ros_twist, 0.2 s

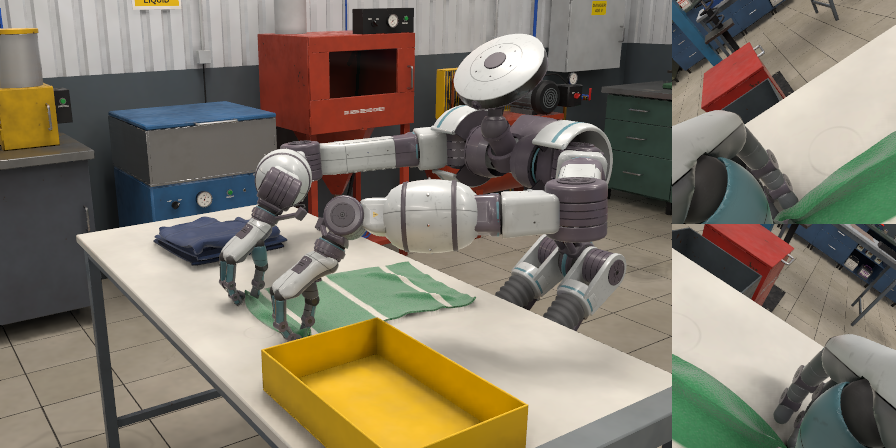R 918 -40 22, -4 1 -100, 100 -3 -4, 16, tips 22 40 153, 30 86 155, 6 67 155. L 928 203 22, -4 -1 -100, -100 3 4, 7, tips 22 -43 153, 30 -73 156, 6 -68 155. Base. Camera 1619 1398 658, -53 -80 -29, -83 55 -1

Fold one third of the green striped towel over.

right_twist: {linear: {x: -0.012, y: -0.001, z: -0.002}, angular: {x: 0.00, y: 0.00, z: 0.00}}
right_gripper: {position: 0.006}
right_thumb: {thumb_x: 0.000, thumb_y: 0.011, thumb_z: 0.001}
right_index: {index_x: 0.000, index_y: 0.000, index_z: 0.000}
right_middle: {middle_x: 0.000, middle_y: -0.016, middle_z: -0.001}
left_twist: {linear: {x: -0.009, y: 0.001, z: -0.002}, angular: {x: 0.02, y: 0.06, z: 0.01}}
left_gripper: {position: 0.000}
left_thumb: {thumb_x: 0.001, thumb_y: -0.018, thumb_z: 0.001}
left_index: {index_x: 0.000, index_y: 0.016, index_z: -0.002}
left_middle: {middle_x: 0.000, middle_y: 0.010, middle_z: 0.002}
cmd_vel: {linear: {x: 0.000, y: 0.000}, angular: {z: 0.00}}
